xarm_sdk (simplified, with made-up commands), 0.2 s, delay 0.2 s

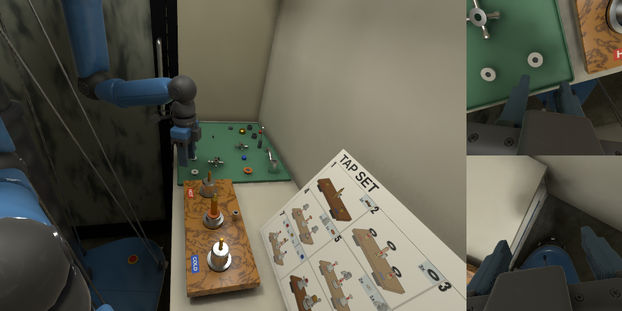R 344 -463 133, 18 -16 -97, -68 -73 -1, 94. L 349 103 75, 6 -3 -100, -31 -95 1, 38. Base. Camera 433 -507 511, 8 83 -56, 99 -2 11
right.set_servo_cartesian([343.8, -462.8, 132.5, -179.7, -14.3, -42.9])
right.set_gripper_position(850)
left.set_servo_cartesian([348.6, 103.2, 75.1, 179.6, -3.7, -18.1])
left.set_gripper_position(347)
base.move(0.0, 0.0, 0.0)

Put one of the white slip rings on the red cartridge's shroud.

right.set_servo_cartesian([343.7, -462.8, 132.5, -179.7, -14.3, -42.9])
left.set_servo_cartesian([358.1, 185.9, 60.1, 180.0, -4.2, -13.5])
base.move(-0.1, 0.1, 0.0)
